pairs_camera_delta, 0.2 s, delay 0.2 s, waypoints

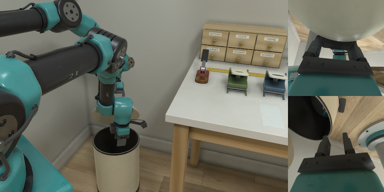R -109 200 1194, -12 81 57, 29 58 -76, 37. L -145 37 1258, 1 100 -4, 100 -1 4, 75. Camera 1192, 1 -88 -47

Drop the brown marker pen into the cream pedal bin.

R: position x=+8 y=+12 z=-54 rotation rx=-5.4 ry=-2.4 rz=+1.3 | L: position x=+1 y=+46 z=-19 rotation rx=+3.5 ry=+0.3 rz=+0.7 grip=-8
